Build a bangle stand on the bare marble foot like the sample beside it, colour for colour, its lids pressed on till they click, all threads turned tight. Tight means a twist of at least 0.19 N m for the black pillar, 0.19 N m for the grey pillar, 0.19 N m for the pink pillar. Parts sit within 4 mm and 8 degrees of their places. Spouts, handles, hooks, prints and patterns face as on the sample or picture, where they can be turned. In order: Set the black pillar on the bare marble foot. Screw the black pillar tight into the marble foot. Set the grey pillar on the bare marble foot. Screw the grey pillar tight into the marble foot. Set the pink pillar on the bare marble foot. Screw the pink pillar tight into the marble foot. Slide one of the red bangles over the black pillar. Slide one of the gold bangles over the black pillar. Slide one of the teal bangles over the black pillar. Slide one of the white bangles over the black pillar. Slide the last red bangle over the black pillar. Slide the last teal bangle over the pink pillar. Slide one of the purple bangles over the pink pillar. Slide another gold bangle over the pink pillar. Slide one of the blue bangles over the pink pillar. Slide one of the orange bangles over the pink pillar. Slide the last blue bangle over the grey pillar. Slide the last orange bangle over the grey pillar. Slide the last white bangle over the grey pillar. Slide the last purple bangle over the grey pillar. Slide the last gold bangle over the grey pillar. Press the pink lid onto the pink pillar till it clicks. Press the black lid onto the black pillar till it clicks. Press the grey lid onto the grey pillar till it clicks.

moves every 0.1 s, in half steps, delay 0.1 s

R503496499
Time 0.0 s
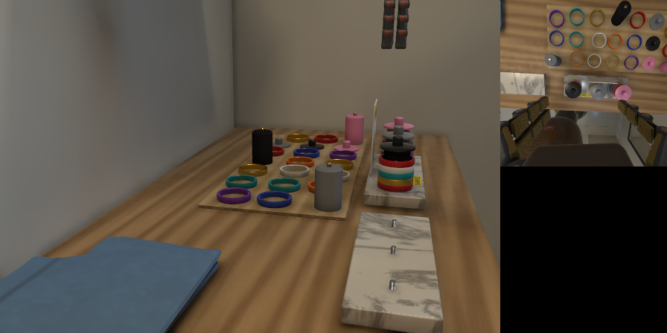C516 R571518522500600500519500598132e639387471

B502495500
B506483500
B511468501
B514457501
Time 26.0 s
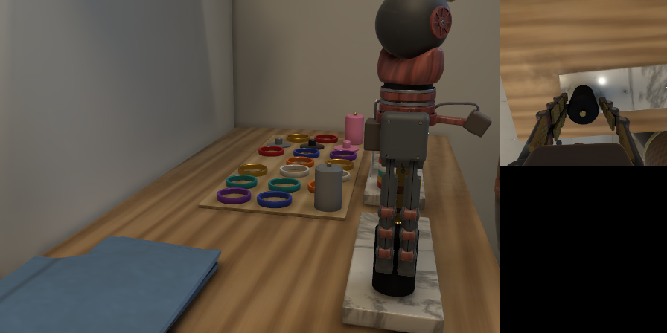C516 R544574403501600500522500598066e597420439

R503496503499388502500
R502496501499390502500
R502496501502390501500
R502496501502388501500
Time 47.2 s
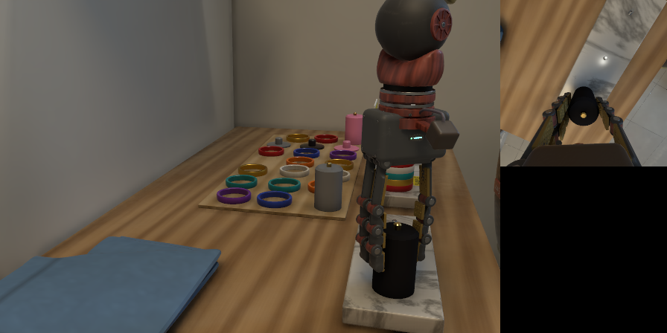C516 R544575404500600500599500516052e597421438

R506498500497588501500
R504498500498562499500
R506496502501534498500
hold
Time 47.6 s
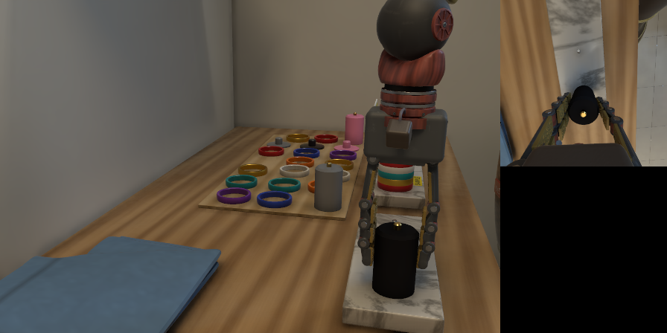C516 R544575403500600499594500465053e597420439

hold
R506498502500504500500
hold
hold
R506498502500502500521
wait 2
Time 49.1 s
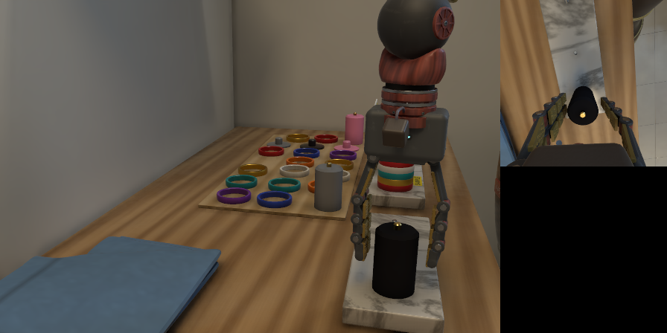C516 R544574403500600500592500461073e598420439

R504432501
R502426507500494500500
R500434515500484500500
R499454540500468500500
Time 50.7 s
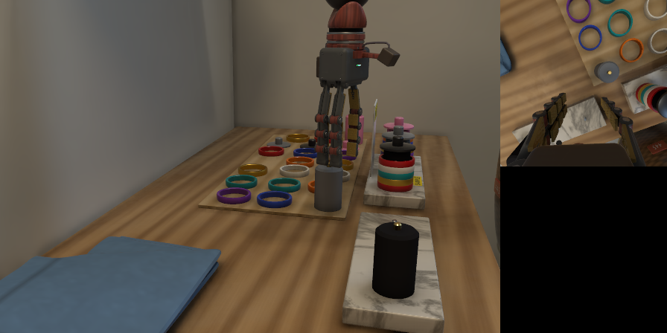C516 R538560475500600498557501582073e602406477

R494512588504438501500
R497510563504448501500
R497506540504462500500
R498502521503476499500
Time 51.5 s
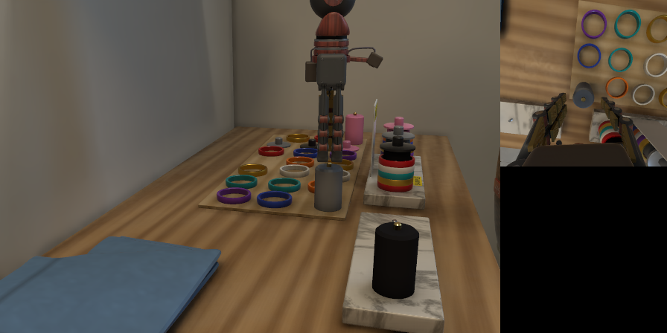C516 R536563494501600500511500599073e597409488

R504508501
R504520501
R502538501
R501548503
R504552501
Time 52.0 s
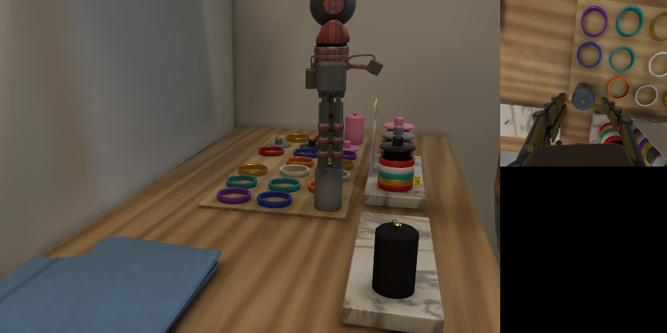C516 R536568494501600500512500599073e594411488

R504546501
R504532501
R502518501
R502506501
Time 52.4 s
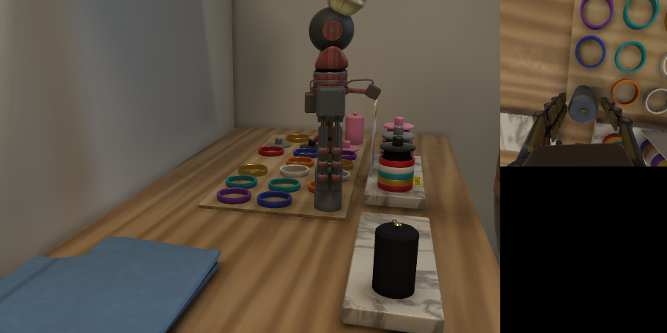C516 R537578494501600500512500599073e589418489

hold
hold
R504496501499500502471
hold
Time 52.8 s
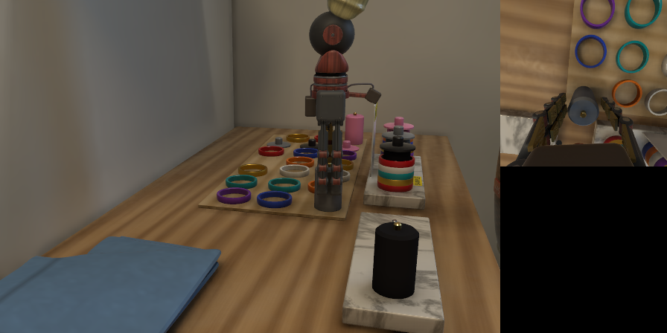C516 R537580494501600500511500599073e588419489

hold
hold
hold
hold
hold
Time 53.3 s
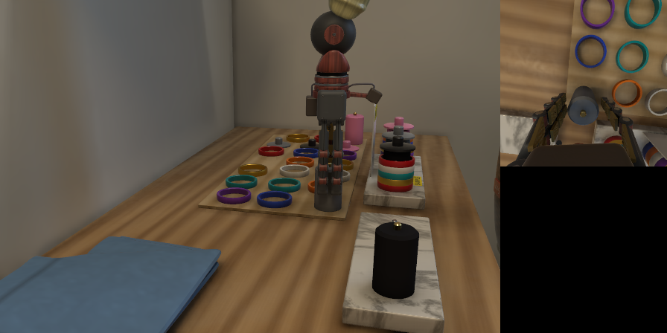C516 R537580494500600500512500599073e588419489

hold
hold
hold
hold
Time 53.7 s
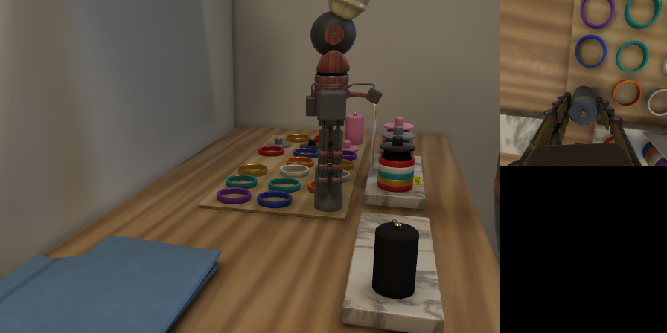C516 R537580494500600499512500599053e588418489

hold
hold
R501492503
R501484503
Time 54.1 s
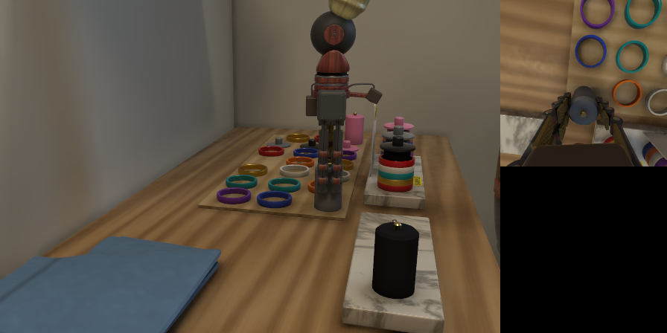C516 R537580494500600500512500599052e588418489

R502472501
R503460499500496500500
R502454494500484500500
R507456488500470500500
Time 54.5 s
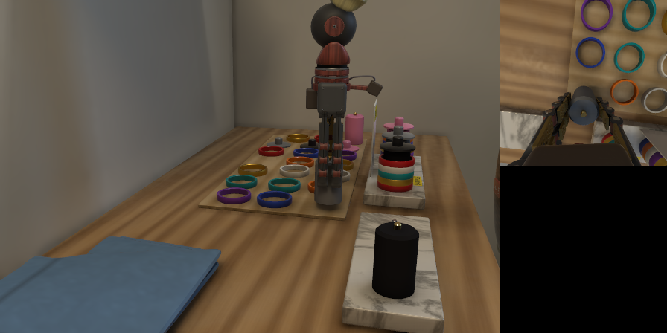C516 R537575494500600500510500599052e591415488

R509464471500450500500
R513472456500432500500
R516480444500420500500
R520486439500416500500
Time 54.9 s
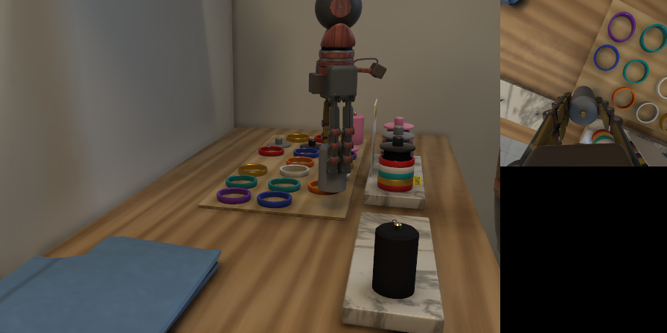C516 R538567488500600500475500597052e596410484

R518488436500414500500
R518492436500414500500
R518496436498414499500
R518496436498414499500
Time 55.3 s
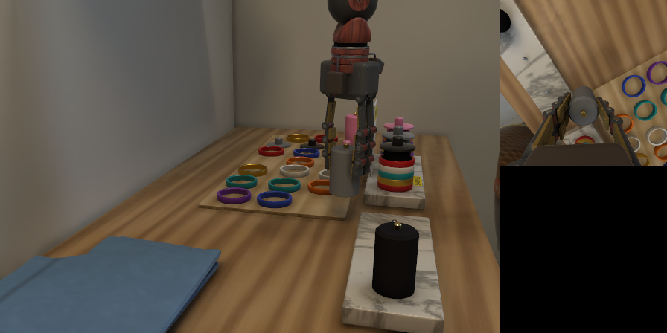C516 R541566474500600501422499563052e599408477

R518494436498414499500
R519496434500414500500
R519496434500414500500
R518498436498414499500
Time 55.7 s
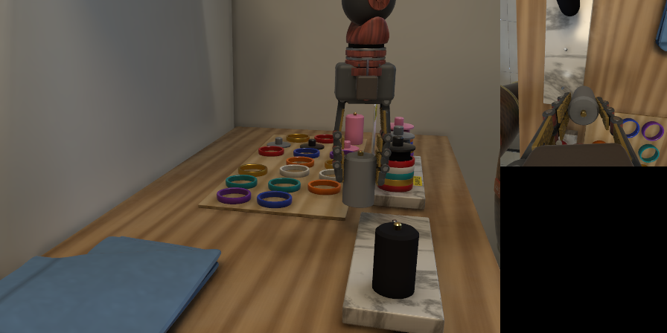C516 R545566460500600501400500504052e601408469

R518498438498414499500
R517500440498414499500
R517500446498414499500
R514502454498414499500
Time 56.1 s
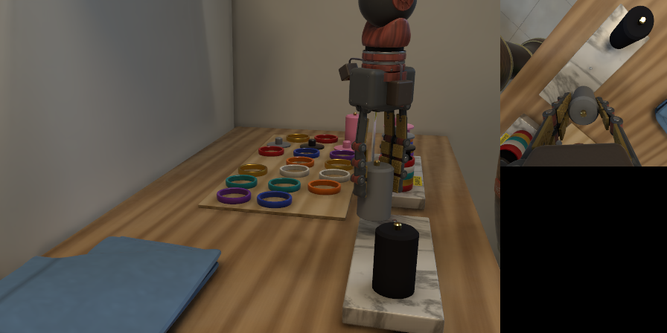C516 R548566446500600501418501443052e602408462

R511502466499416502500
R508502473499424502500
R507500483498440499500
R504498491498458499500
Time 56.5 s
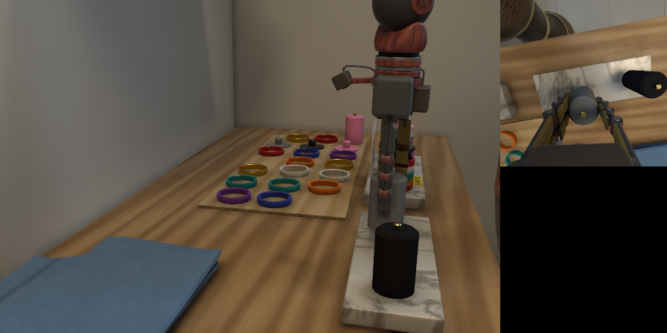C516 R550567437499600501466501406052e603409458

R503498497500478500500
Re489498496
hold
hold
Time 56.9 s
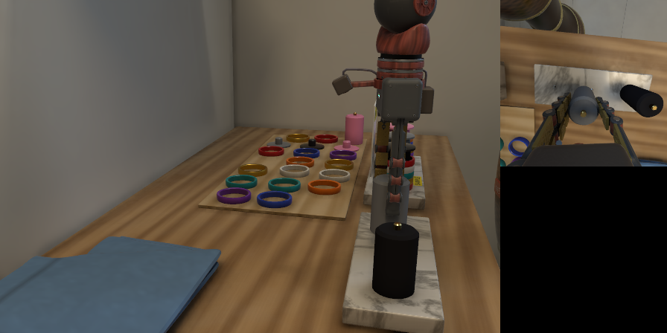C516 R551568436500600501486501401052e603409457

R506498491
R507500481
R508504473
R506508472
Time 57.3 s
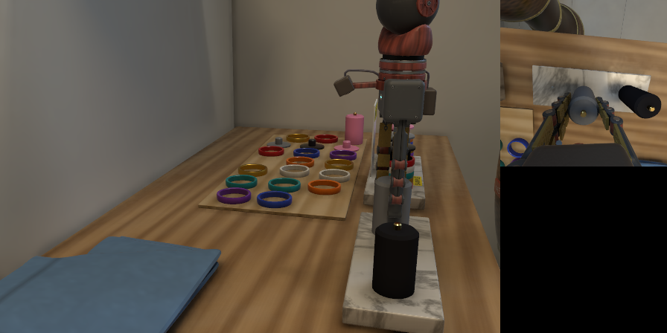C516 R552568433500600501485501401052e602410454

R505510481497500501500
R505512493
R504512501
R503510503
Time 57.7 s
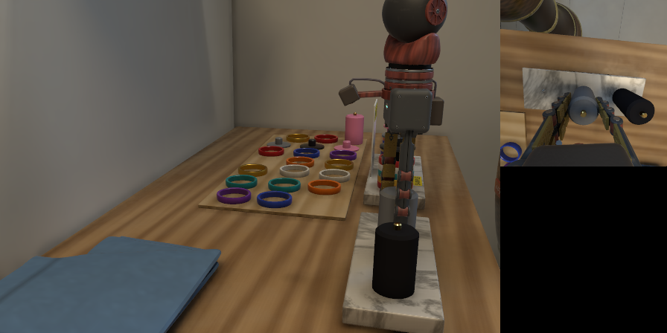C516 R552571429500600500485500401052e601411452

R502510501500500500490
R504508500
R504504500
hold
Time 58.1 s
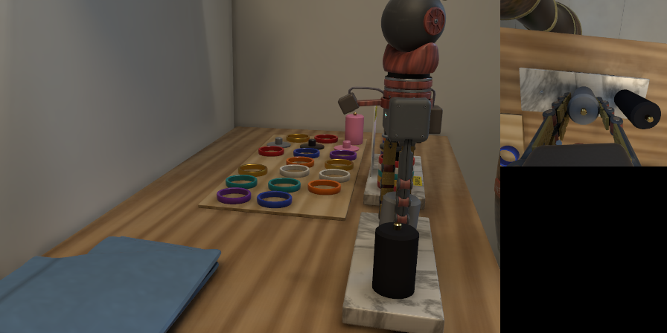C516 R552574429500600500485500401052e600413451

hold
hold
hold
hold
R501496503500530500500
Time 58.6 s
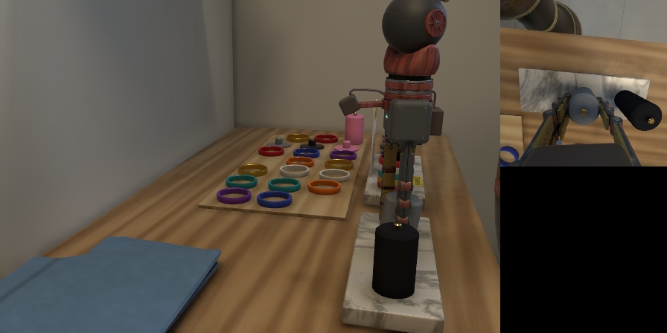C516 R552574429500600500485500401052e600413452

R501496503500562500500
R502496501500588500500
R502496501500602500500
R501496503499610502500
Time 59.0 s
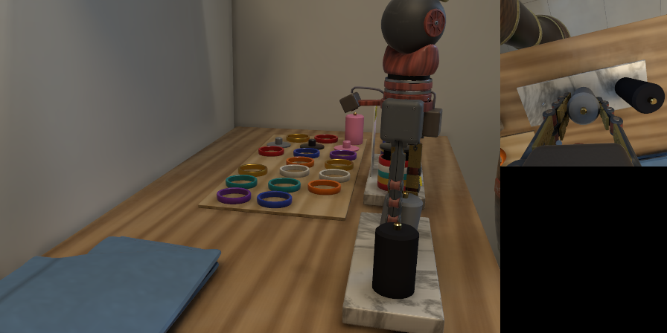C516 R552574429500600501448501415052e599413451

R501496503499610502500
R503496503500610500500
R503496503500612500500
R503496503498612499500
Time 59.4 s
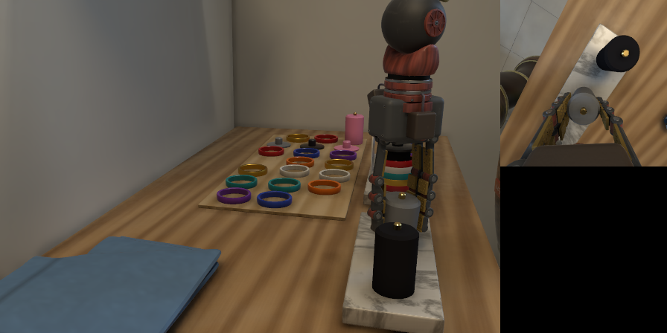C516 R552574429500600501402500479052e600413452

R503496503498612499500
R505496504501612498500
R506496502501610498500
R504496501501610498500
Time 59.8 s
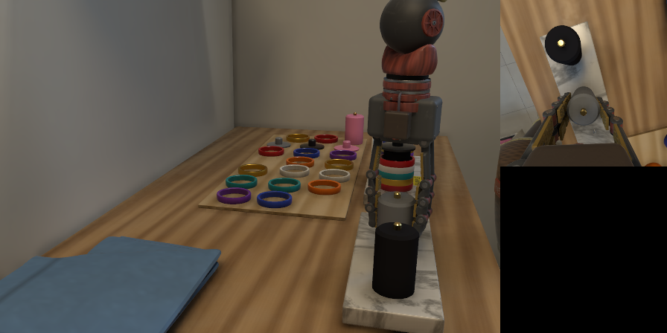C516 R552574430500600500419500559052e600413452

R504496501498612499500
R504496501498612499500
R504496501500612500500
R504496501500610500500
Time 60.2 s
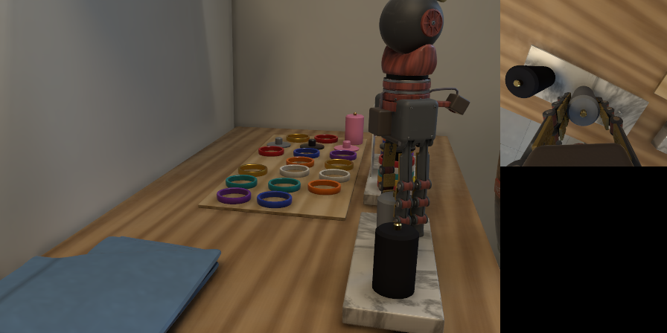C516 R552574430500600500488500599052e599413452

R504496501500610500500
R504496501498612499500
R506496502498612499500
R506496502498612499500
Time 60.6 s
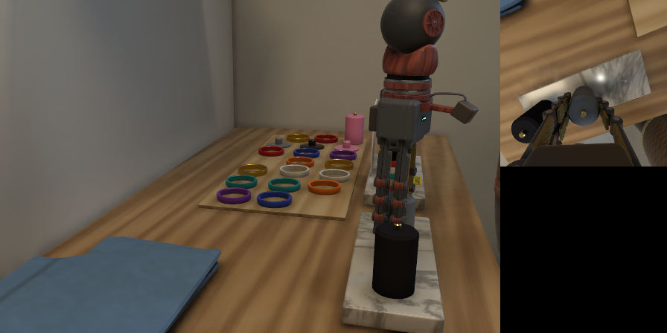C516 R552574430500600500565500576052e600413452

R504496501501610498500
R504496501501610498500
R506496502501608498500
R506496502498596499500
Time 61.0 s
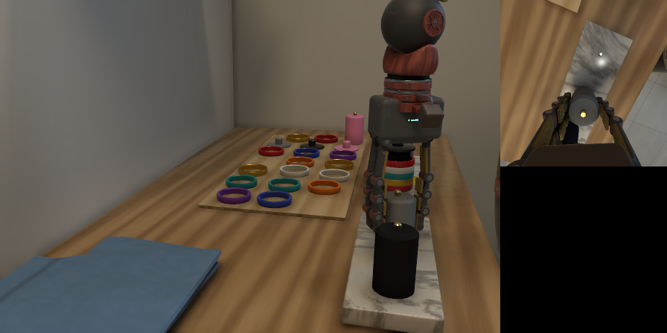C516 R552574429499600500600501503052e600413452

R506496502498576499500
R506496502501544498500
hold
R506496500501502498500
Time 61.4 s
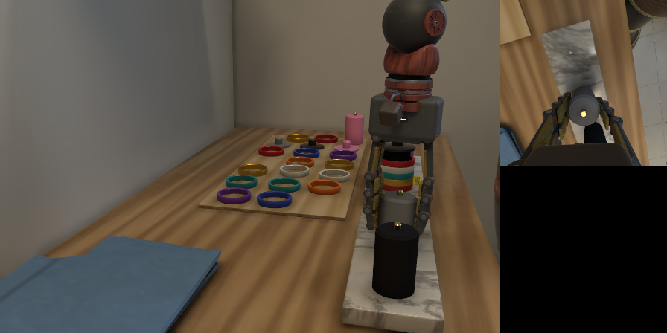C516 R552574430499600500587501450052e600413452

hold
R504498501498500499514
hold
hold
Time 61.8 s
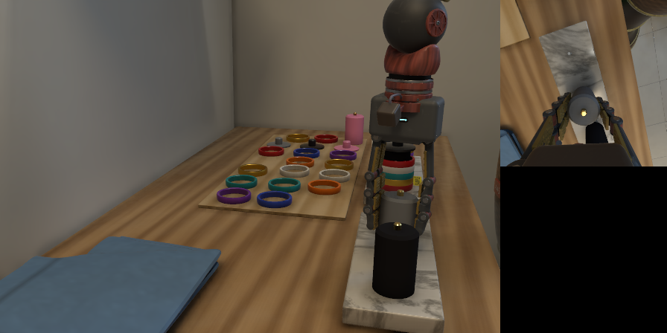C516 R552574430499600500586501449052e600413452

hold
hold
hold
R502496501500494500500
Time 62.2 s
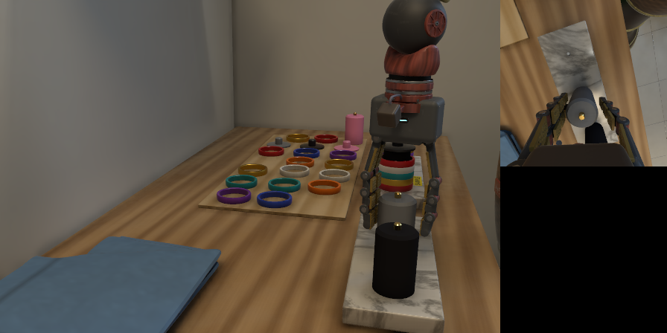C516 R552574429499600500586500449066e600413452

R502496501500470500500
R502496501500440500500
R501496503500414500500
R503496503500396500500
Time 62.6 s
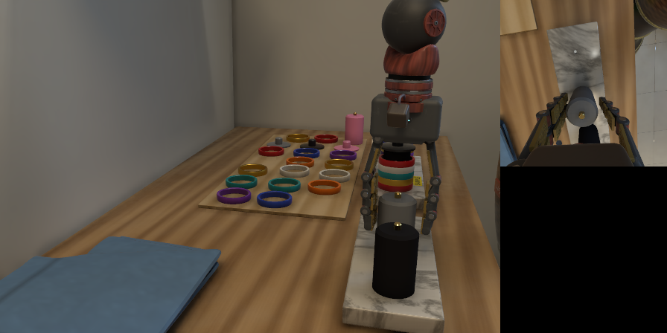C516 R552574429500600500595500469066e600413452

R504496501500390500500
R502496501500388500500
R502496501500388500500
R501498503499388502500
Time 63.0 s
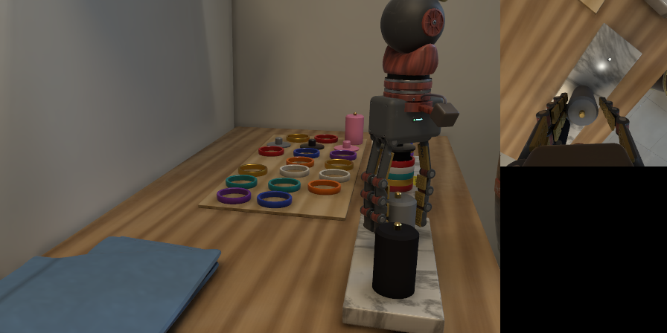C516 R552574429500600499589500546066e600413452

R501498503499388502500
R503496503500388500500
R504496501502388501500
R502496501502388501500
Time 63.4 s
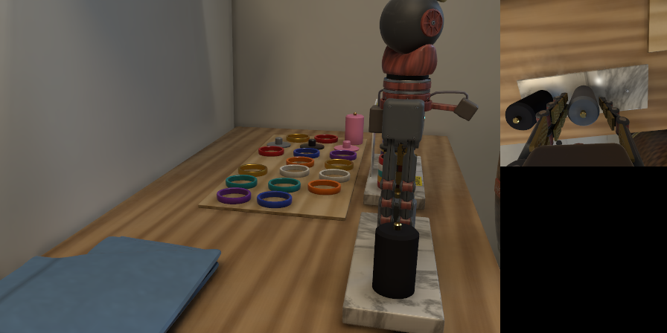C516 R552574430501600500515500599066e600414452

R502496501500388500500
R502496501500388500500
R503498503500388500500
R503498503500388500500
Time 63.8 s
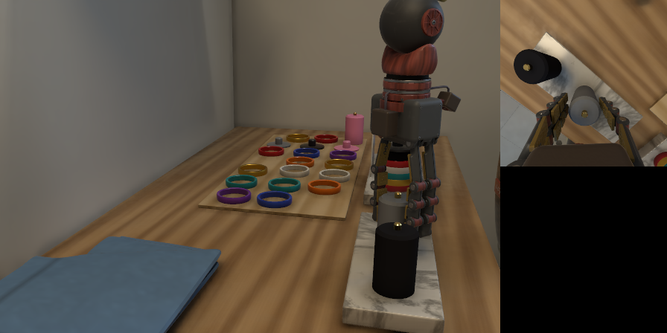C516 R552574429501600500445500584066e600414452

R501496503500390500500
R502496501499390502500
R502496501499388502500
R504496501500388500500
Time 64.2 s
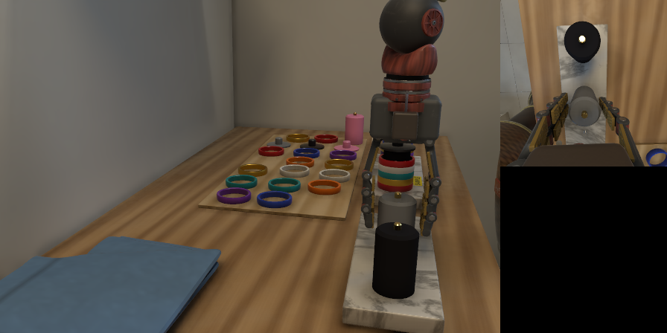C516 R552574430500600500401500516066e600414452

R502496501500388500500
R502498501500388500500
R502498501499388502500
R502496501499392502500
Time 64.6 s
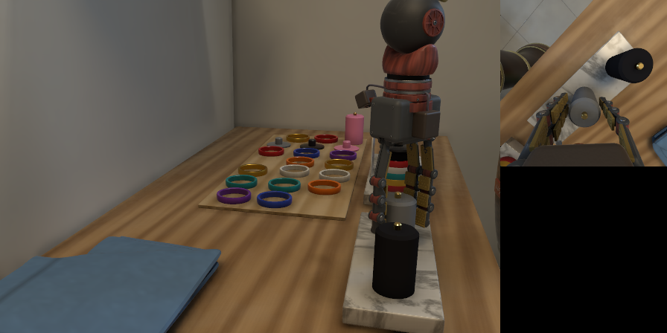C516 R552574429500600500422501438066e600414452

R503496503502404501500
R503496503502424501500
R502496501500456500500
hold
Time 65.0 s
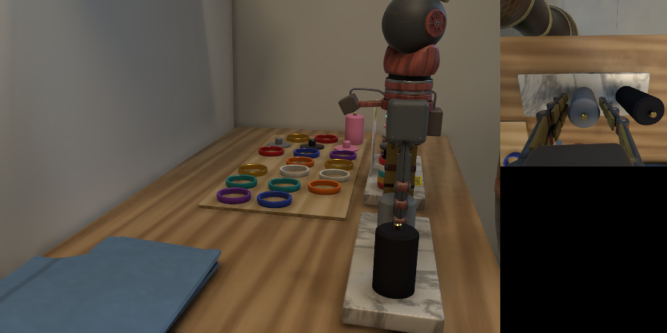C516 R552574430500600501481501402066e600414452

hold
hold
R503496503500500500480
hold
hold
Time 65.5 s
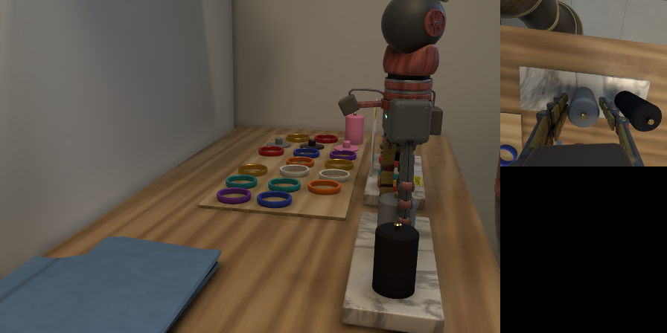C516 R552574430500600501488501401066e600414452

R502498501
hold
hold
hold
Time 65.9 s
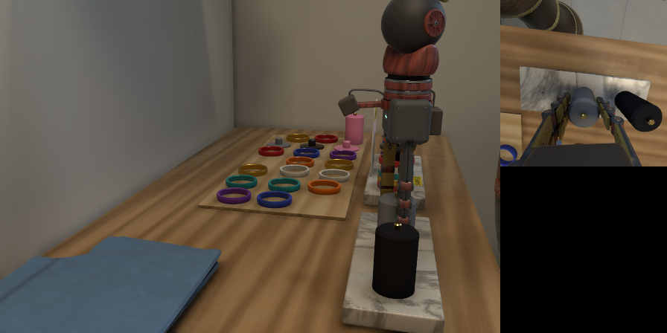C516 R552574429500600500488500401053e600414452

hold
R504496501500500500492
hold
R503496503500516500500
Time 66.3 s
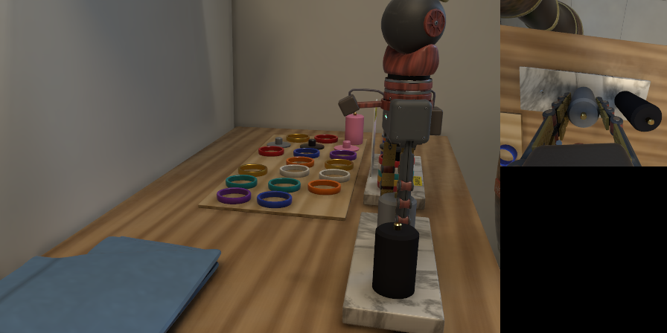C516 R552574429500600500488500401052e600414452

R503496503500546500500
R503496503500574500500
R503496503500596500500
R503496503500610500500
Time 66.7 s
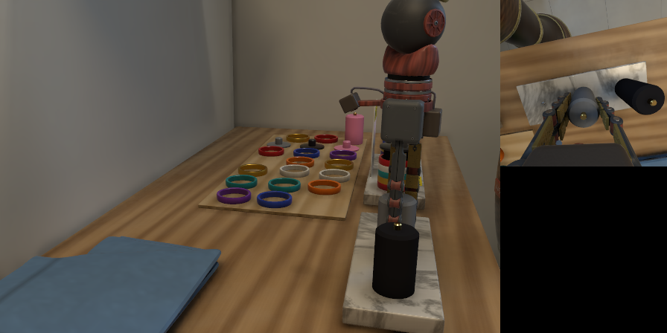C516 R552574429500600501451501413052e600414452

R503496503500614500500
R505496504500612500500
R505496504500612500500
R505496504500614500500
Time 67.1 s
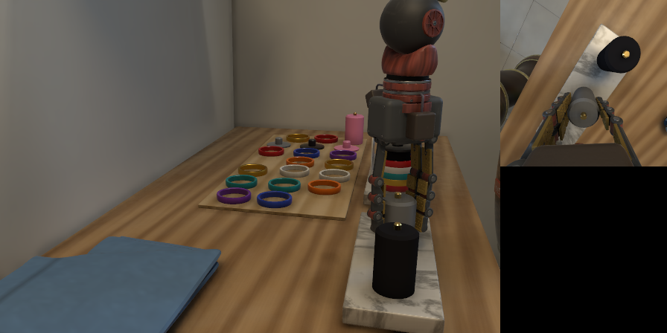C516 R552574429500600501403501477052e600414452

R507496505500614500500
R507496505500614500500
R507496505500614500500
R507496503500614500500
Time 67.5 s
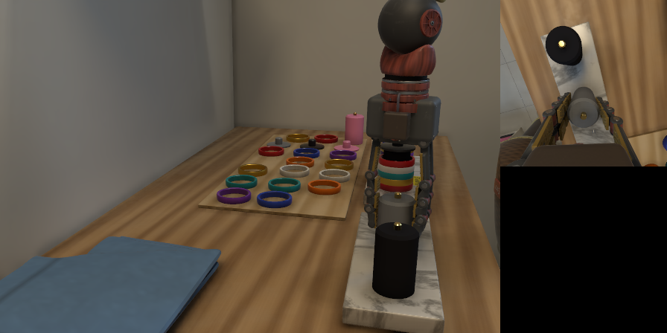C516 R551574429501600500418500557052e600414452

R507496503500612500500
R509496504500612500500
R510496502501614498500
R508496501499614497500
